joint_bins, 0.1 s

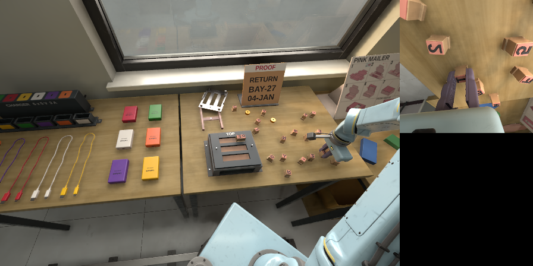R joints -2 39 1 103 -13 43 44, 574 28 24, 1 -1 -100, 77 64 0, 18. Torso joints 501. Base. Camera -4 229 628, 45 35 -82, 62 -78 0

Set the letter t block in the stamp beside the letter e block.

128 125 128 128 127 131 127 43 128 128 128 128
